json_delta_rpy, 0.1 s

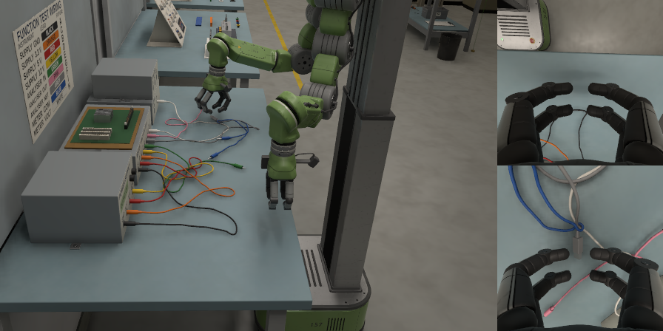R 420 -151 32, 11 2 -99, 80 59 10, 27, tips 19 -22 131, 18 21 131, -18 21 130, -18 -21 131. L 248 545 86, 0 0 -100, -1 100 0, 20, tips 19 18 131, 18 -18 130, -18 -18 130, -18 18 130. Base. Camera 411 1590 781, -7 -87 -49, -100 5 5

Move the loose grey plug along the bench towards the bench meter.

{"right": {"position": {"x": 0.1, "y": -0.7, "z": -2.8}, "rotation": {"roll": -0.3, "pitch": -1.5, "yaw": -0.1}}}
